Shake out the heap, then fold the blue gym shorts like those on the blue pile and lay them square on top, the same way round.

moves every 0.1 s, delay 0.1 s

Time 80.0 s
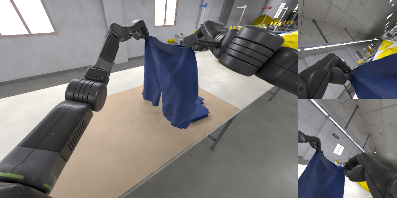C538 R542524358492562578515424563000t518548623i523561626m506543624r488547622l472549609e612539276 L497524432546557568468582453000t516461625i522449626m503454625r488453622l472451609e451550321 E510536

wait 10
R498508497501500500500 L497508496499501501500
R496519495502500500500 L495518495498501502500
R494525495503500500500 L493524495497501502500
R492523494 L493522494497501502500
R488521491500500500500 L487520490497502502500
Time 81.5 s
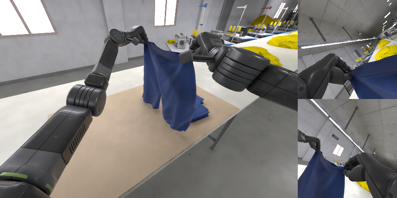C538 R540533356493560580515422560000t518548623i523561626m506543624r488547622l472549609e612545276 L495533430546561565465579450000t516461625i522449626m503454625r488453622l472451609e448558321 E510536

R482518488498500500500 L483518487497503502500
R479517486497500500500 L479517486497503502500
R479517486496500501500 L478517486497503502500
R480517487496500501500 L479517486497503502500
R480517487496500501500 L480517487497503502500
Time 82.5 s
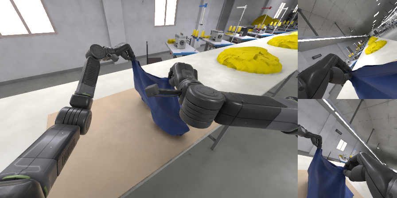C538 R520553344491569572517430569000t518548623i523561626m506543624r488547622l472549609e599547288 L474553418546571553453570446000t516461625i522449626m503454625r488453622l472451609e430578317 E510536

R482519487497500500500 L482519488498503502500
R483520488497500501500 L483520488498503502500
R483522488496500501500e483474505 L484521488498503503500
R483520488497500501500e480460503 L484519488498503502500
R484519487497500501500e476469503 L482520488497502502500
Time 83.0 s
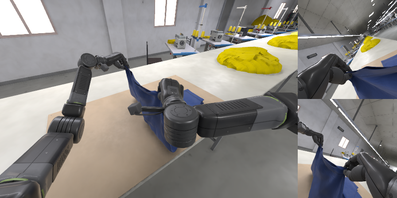C538 R510564338490573568518434573000t518548623i523561626m506543624r488547622l472549609e589536291 L465565412546575547448566446000t516461625i522449626m503454625r488453622l472451609e423585312 E510536

R483519487497500501500e474480505 L482517488498502502500
R484521488496500500500e472484505 L484521488498503503500
R484520488497500500500e473490506 L484520488498503502500
R484519488497500501500e474494506 L483519488498502502500
R483520488497500501500e473500507 L484520488498502503500
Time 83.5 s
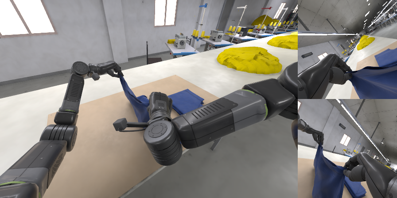C538 R501576332489576564519438577000t518548623i523561626m506543624r488547622l472549609e575529294 L455576406545579543443562446000t516461625i522449626m503454625r488453622l472451609e417591307 E510536

R483520488497500501500e473499506 L484519488498503503500
R483521488497500501500e472498505 L483520488497503502500
R485519488497500500500e473502504 L484519488498502502500
R491511492498500500500 L490511492
R497503496
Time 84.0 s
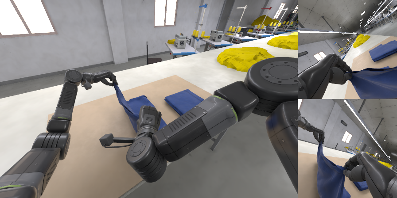C538 R493586327488579560519442579000t518548623i523561626m506543624r488547622l472549609e563530297 L447586401543582539439558446000t516461625i522449626m503454625r488453622l472451609e412595302 E510536

hold
L503498499499501500500
hold
hold
hold
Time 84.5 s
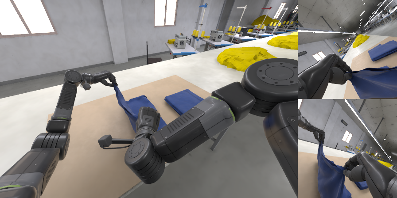C538 R493586327488579560519443580000t518548623i523561626m506543624r488547622l472549609e563530297 L447586401544582537439558446000t516461625i522449626m503454625r488453622l472451609e412595303 E510536

B499501500
B495505500
B487514500
L498498497 B478525500
B470535500
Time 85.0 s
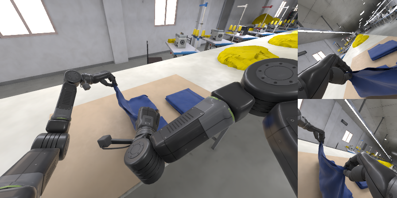C538 R492586327487579560520443580000t518548623i523561626m506543624r488547622l472549609e560530296 L446586400543582537438557446000t516461625i522449626m503454625r488453622l472451609e409595301 E510536

B464543501
B460546501
B459547500
B460545500
B464541500
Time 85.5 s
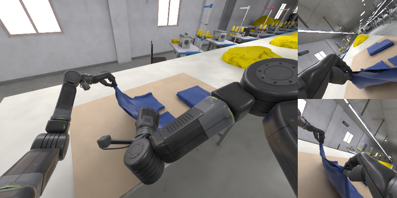C537 R493586327488579560519442579000t518548623i523561626m506543624r488547622l472549609e564530297 L447586401544582538439558446000t516461625i522449626m503454625r488453622l472451609e413595303 E510536

B469536500
B477527500
B485517501
hold
hold
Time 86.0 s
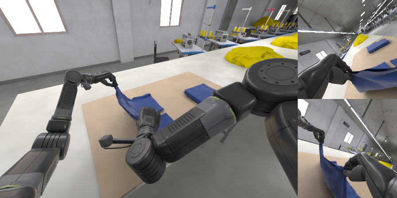C537 R494586328488579560519442579000t518548623i523561626m506543624r488547622l472549609e566530298 L448586401544581538439558446000t516461625i522449626m503454625r488453622l472451609e414595304 E510536

hold
hold
hold
hold
hold
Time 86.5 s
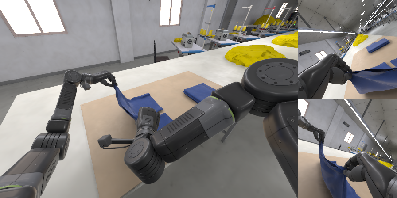C538 R492586327488579560519443580000t518548623i523561626m506543624r488547622l472549609e563530297 L447586401544582538439558446000t516461625i522449626m503454625r488453622l472451609e412595303 E510536

hold
hold
hold
hold
R500498498
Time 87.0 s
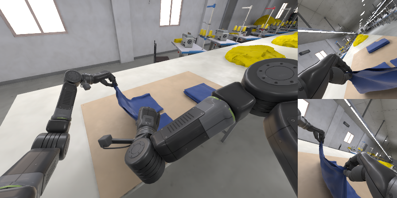C538 R493586327488579560519443580000t518548623i523561626m506543624r488547622l472549609e563530297 L447586401544582538439558446000t516461625i522449626m503454625r488453622l472451609e412595303 E510536

hold
hold
hold
R500500498 L500500498
R495507494499499500500e494515504 L495507494499501501500
R488516490498499500500e489528508 L488515490499502502500
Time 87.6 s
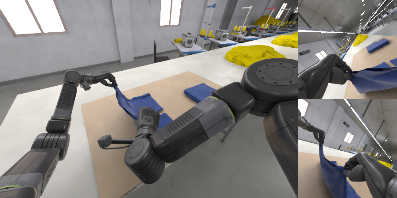C538 R492587327488580559519443580000t518548623i523561626m506543624r488547622l472549609e562532298 L446588400543582537438557446000t516461625i522449626m503454625r488453622l472451609e411595302 E510536

R485520488497499501500e488534509 L485519489499502502500
R484520488497499501500e488535507 L485519489498502502500
R485520488498499501500e487537505 L485519488498502503500
R486520488498499501500e487537503 L485519488499502503500
R486520488497499501500e487536501 L486520488498502502500
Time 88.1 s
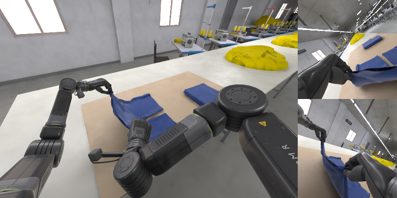C538 R483599321486582555518447583000t518548623i523561626m506543624r488547622l472549609e556551301 L438599395541585533434553447000t516461625i522449626m503454625r488453622l472451609e407599297 E510536

R485520488497498501500e489533500 L486519488498502502500
R485520488498498501500e487533498 L485519488498502503500
R486520488498499501500e486526497 L485519489498502503500
R485520488497499501500 L486519489498502502500
R486520489497499500500 L486519489499502502500
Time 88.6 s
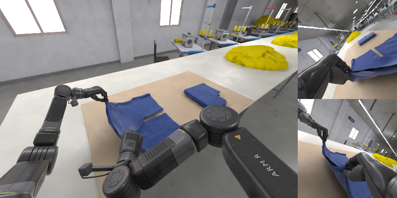C538 R475610315484585551517452586000t518548623i523561626m506543624r488547622l472549609e549566300 L430610389539588529430548447000t516461625i522449626m503454625r488453622l472451609e403601292 E510536

R487520489497498500500 L486520490498502503500
R488520491496498501500 L487520491497502504500
R488521492495499501500 L489519491497502505500
R488521491495499501500 L489520491497502505500
R488520491496498501500 L488520491498502504500
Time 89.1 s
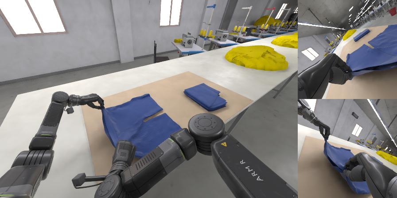C538 R468622311482588544515459590000t518548623i523561626m506543624r488547622l472549609e543573298 L423622385534591524425541448000t516461625i522449626m503454625r488453622l472451609e401602290 E510536

R488520491496498501500 L488521491497502504500
R488521491495498501500 L488520491497502504500
R488521492495499501500 L488519491498502504500
R489521492495499501500 L488520491498502504500
R489519491495499501500 L489519491497502504500
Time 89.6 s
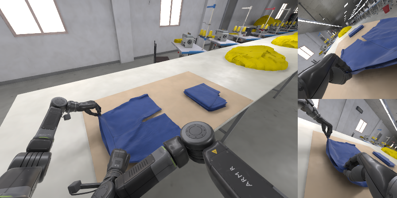C538 R461634307479591535513467593000t518548623i523561626m506543624r488547622l472549609e538579296 L416634381528594518421534449000t516461625i522449626m503454625r488453622l472451609e399602288 E510536

R491516493496499501500 L491516492497501504500
R492513494497499501500 L493513494498501503500
R493511495498499500500 L494510495499501502500
R494510495498499500500 L494509495499501502500
R494510495498499500500 L493510494499501503500
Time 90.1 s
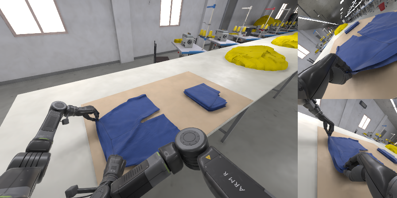C537 R456642304478593530512472595000t518548623i523561626m506543624r488547622l472549609e534583293 L411642378524596515418528450000t516461625i522449626m503454625r488453622l472451609e399602288 E510536

R494509495498499501500 L494509495
R496506496 L497505496499500502500
hold
hold
L501499499500500500500
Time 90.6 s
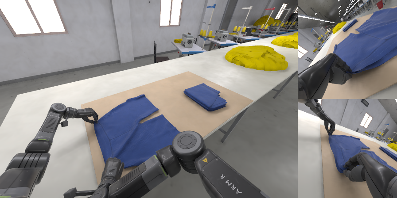C537 R454645303477593528512474596000t518548623i523561626m506543624r488547622l472549609e533585293 L409645377522597513417526450000t516461625i522449626m503454625r488453622l472451609e399602288 E510536

hold
Rt502526486i497481492 Lt503467484i496521491m502507496
Rt500513492i497489495m498505500r499507501l498507501 Lt502479490i498510495m501500498r500496500l498493501
Rt498489500i498504499m499518502r499519501l497517502 Lt499504498i499488501m501483501r498478502l497482502
Rt498473502i498515499m499532503r499527500l500528500 Lt499522500i499476500m500475502r499470501l500473500
Rt499471503i499516500m499534504r500520500 Lt499527501i499478500m501477501r500480500l502479499
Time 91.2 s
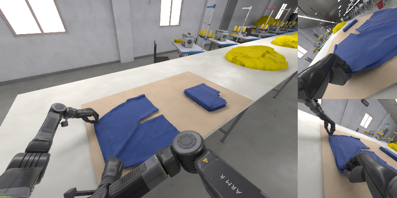C537 R454645303477593528512474596010t516538623i522567625m505558625r487565623l470566611e533585293 L409645377522597513417526450013t515466624i522438627m503438626r486434623l469433611e399602288 E510536

Rt499476502i499514500m498523500r501508499 Lt500520501i499484499r502493498
Rt499489500i499507499m498515498r501506499l501505499 Lt500507500m501492499r501495499l502494499
Rm499509498 Ll501497499
Lt500499500
Ri500499500m500501500
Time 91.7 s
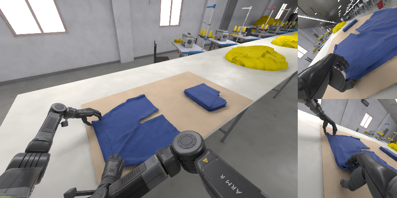C537 R454645303477593528512474596053t515516624i521582625m503585624r487578622l472580609e533585293 L409645377522597513417526450047t515485625i521422626m504423625r488422622l473420609e399602288 E510536

Ri500497501m501495501
Ri500496501m501493502
hold
hold
Rm500499500
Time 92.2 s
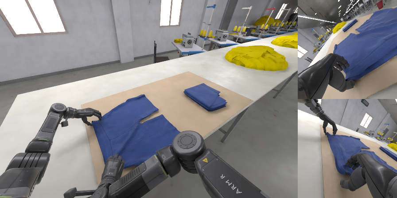C537 R454645303477593528512474596048t515515624i521578625m504578626r487579622l472580609e533585293 L409645377522597513417526450047t515484625i521422626m504422625r488422622l472420609e399602288 E510536

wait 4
R502500500
hold
hold
hold
R500487497e501502500 L499487499
R499476496e502502500 L497476499
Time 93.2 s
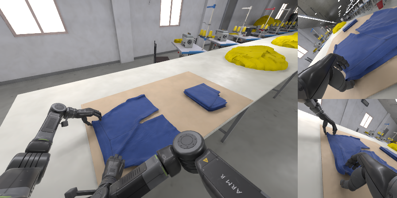C538 R455643303477593528512474596048t515515624i521578625m504578626r487579622l472580609e534585293 L409643377522597513417526450047t515484625i521422626m504422625r488422622l472420609e398601288 E510536

R499471495e502500501 L496470499
R499472496e500499500 L497471498
R500472496e500499500 L496470498
R503473497e502499501 L497471498
R519479503499499499500e518501505 L503478499499497500500
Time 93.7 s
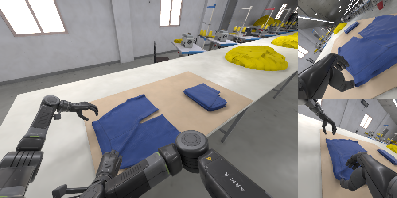C537 R454629301477593528511474596048t515515624i521578625m504578626r487579622l472580609e535584293 L407628376522597513417526450047t515484625i521422626m504422625r488422622l472420609e395597287 E510536

R538485510498499498500e537502508 L510485500499495501500
R548489513498499498500e547502506 L515489500498494502500
R550489514498500498500e549498505 L515488500498494502500
R548490513497500497500e547490505 L514489499498494501500
R547490513497499497500e546472507 L513490500498493501500
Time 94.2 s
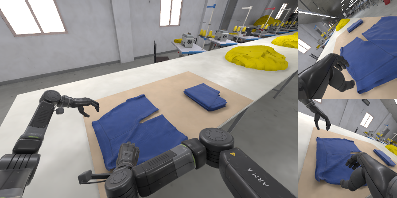C538 R477622307481595523509478597048t515515624i521578625m504578626r487579622l472580609e559583296 L412622376518598512423522441047t515484625i521422626m504422625r488422622l472420609e393599285 E510536

R547488513498499498500e545454508 L513489500498493502500
R548488512498499498500e546453503 L513488499498494502500
R550489512497500497500e549464495 L514488499498494502500
R549489513497500497500e551477487 L514488500499494501500
R549489513497499497500 L514488500499494501500
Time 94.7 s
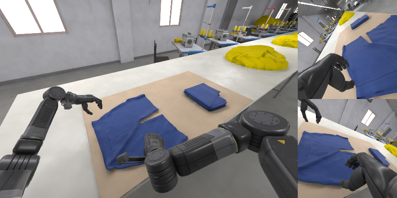C538 R502617314484597519507482598048t515515624i521578625m504578626r487579622l472580609e585564295 L419617377514598511430517431047t515484625i521422626m504422625r488422622l472420609e393599285 E510536

R548489512497499497500 L514489499498494502500
R549488513497500498500 L514488500498493502500
R548489513498500498500 L514489500498493502500
R548489513498499498500 L514488500498494501500
R548489512497499497500e539490465 L513488499498494501500
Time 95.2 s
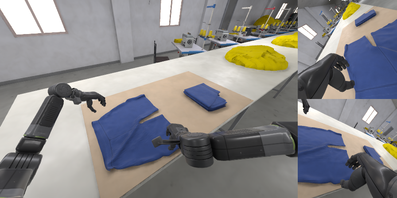C537 R527612321488598514505487599048t515515624i521578625m504578626r487579622l472580609e610555280 L425611377510599508438512423047t515484625i521422626m504422625r488422622l472420609e394599287 E510536

R549488513497499497500e535493463 L513488499498494502500
R549489513498499497500e531492463 L514488500498494502500
R549488513498500498500 L514488500498493502500
R549489512497500498500 L514489499498493502500
R548488513498499498500 L513488500499494501500
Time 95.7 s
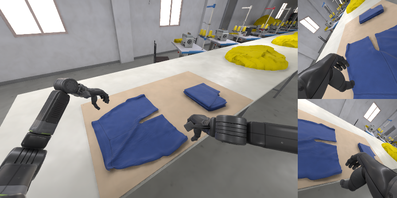C538 R553606327493599508503492600048t515515624i521578625m504578626r487579622l472580609e625551261 L432606377505600505448507415047t515484625i521422626m504422625r488422622l472420609e396597290 E510536

R548489513498499497500 L513489500498494501500
R548489512497500497500 L513489500498494502500
R548489513497500497500 L513488500498494502500
R548489513498499498500 L513489499498494502500
R548489513498499498500e506495485 L513489499498493502500
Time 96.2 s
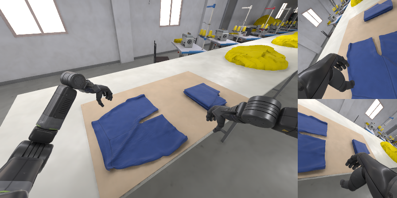C538 R579601335497600503502497600048t515515624i521578625m504578626r487579622l472580609e631549248 L438600377502600502457503410047t515484625i521422626m504422625r488422622l472420609e400595295 E510536

R548489512498499497500e504495489 L513489500498493502500
R544489511498499497500e502496492 L512489500499494501500e506496507
R528493506 L508493499e505498507
R509497502 L502497499
L499498499500500500500
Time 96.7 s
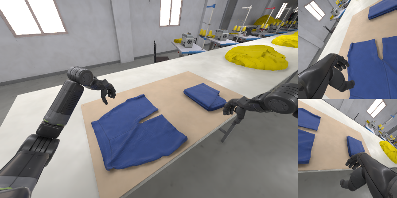C538 R596597339499600500500500600048t515515624i521578625m504578626r487579622l472580609e632548244 L443597377500600500465500406047t515484625i521422626m504422625r488422622l472420609e403593299 E510536

hold
L499499499
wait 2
R499499498 L499499499
hold
R499499499
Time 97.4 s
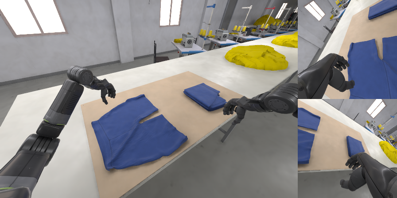C538 R596597339500600500501500600048t515515624i521578625m504578626r487579622l472580609e632548244 L443597377500600500465500406047t515484625i521422626m504422625r488422622l472420609e403593299 E510536

hold
hold
B500499503
B502496510
B504492521
B507488532
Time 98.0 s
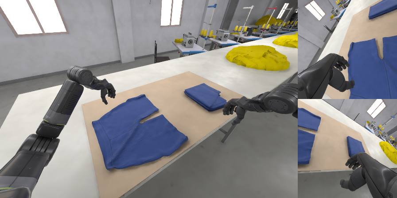C537 R596597339500600501501499600048t515515624i521578625m504578626r487579622l472580609e633548246 L443597378500600500465500406047t515484625i521422626m504422625r488422622l472420609e403593299 E510536

B509484543
L501499500 B511480552
B513476561
B514474567
B515473573
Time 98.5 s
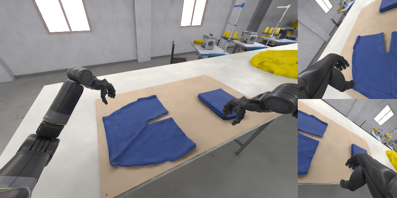C537 R596597339500600501501499600048t515515624i521578625m504578626r487579622l472580609e634548248 L443597378500600500465500406047t515484625i521422626m504422625r488422622l472420609e403593297 E510536

B517471578
B518470580
B517470580
L500500500 B517470580
B517471578
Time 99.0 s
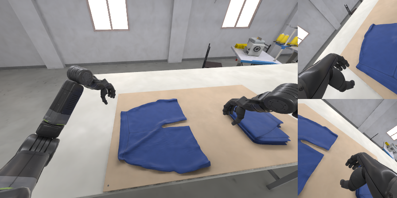C538 R596597339500600500501500600048t515515624i521578625m504578626r487579622l472580609e633548249 L443597378500600500465500406047t515484625i521422626m504422625r488422622l472420609e402593297 E510536

B516472574
B515474568
B513477562
B511480552
B509484543
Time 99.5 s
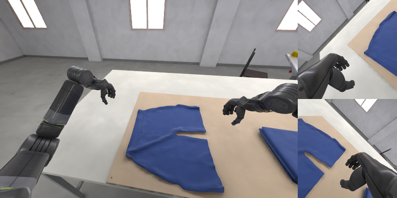C538 R596598339500600500501500600048t515515624i521578625m504578626r487579622l472580609e632548247 L442597378500600500465500406047t515484625i521422626m504422625r488422622l472420609e402593297 E510536

B506488532
B504492523
B502495511
hold
hold
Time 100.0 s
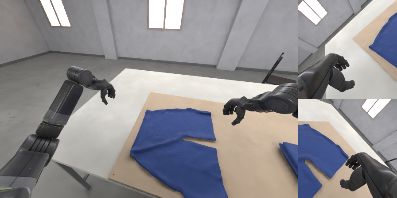C538 R596597339500600500501500600048t515515624i521578625m504578626r487579622l472580609e632548244 L442597377500600500465500406047t515484625i521422626m504422625r488422622l472420609e402593299 E510536

hold
hold
hold
hold
R500502499e500507501 L500502499
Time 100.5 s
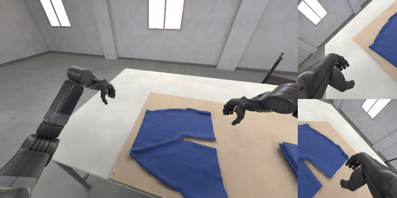C538 R596597339500600500501500600048t515515624i521578625m504578626r487579622l472580609e632548244 L443597378500600500465500406047t515484625i521422626m504422625r488422622l472420609e403593299 E510536

R500508499e501520501 L500509499
R500517499e501533503 L499517499
R500523500e502538503 L499522500e498519499
R500527499500500500500e502538502 L500527500500500500500e497522498
R500528498e502536502 L500529499e498526500
